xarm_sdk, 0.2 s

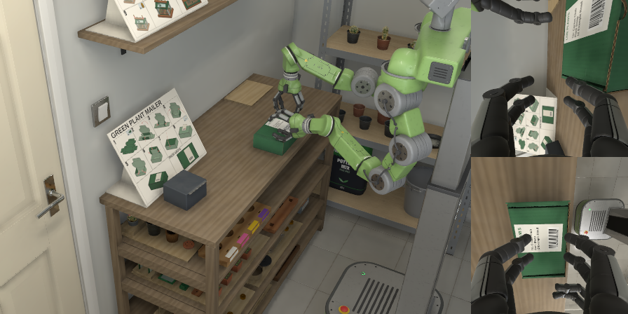R 580 -113 136, -2 0 -100, -100 -1 2, 52, tips 18 -36 147, 18 32 147, -18 32 147, -18 -36 147. L 568 36 140, 93 -16 -34, -34 -1 -94, 49, tips 19 33 147, 18 -33 146, -18 -32 147, -18 33 147. Base. Camera -249 1897 1306, 40 -74 -55, -87 -49 2
right.set_servo_cartesian([580.3, -112.8, 136.2, 178.9, 0.0, -89.2])
right.set_gripper_position(349)
right.move_thumb(18.4, -36.0, 146.6)
right.move_index(18.4, 31.7, 146.9)
right.move_middle(-18.4, 32.0, 146.6)
right.move_ring(-18.4, -36.1, 146.6)
left.set_servo_cartesian([568.2, 35.6, 139.7, -109.7, -3.6, -98.4])
left.set_gripper_position(333)
left.move_thumb(18.6, 32.9, 146.8)
left.move_index(18.4, -32.5, 146.5)
left.move_middle(-18.4, -32.5, 146.5)
left.move_ring(-18.4, 33.0, 146.9)
base.move(0.0, 0.0, 0.0)

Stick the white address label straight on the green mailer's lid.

right.set_servo_cartesian([601.5, -153.8, 146.0, 178.7, 0.0, -89.2])
right.set_gripper_position(338)
right.move_thumb(18.4, -33.8, 146.3)
right.move_index(18.4, 32.9, 146.8)
right.move_middle(-18.4, 32.2, 146.5)
right.move_ring(-18.4, -33.8, 146.4)
left.set_servo_cartesian([568.5, 42.1, 146.7, -109.7, -3.6, -98.4])
left.set_gripper_position(336)
left.move_thumb(18.6, 33.1, 146.8)
left.move_index(18.4, -32.8, 146.5)
left.move_middle(-18.4, -32.7, 146.5)
left.move_ring(-18.4, 33.4, 147.0)
base.move(0.1, 0.0, 0.0)
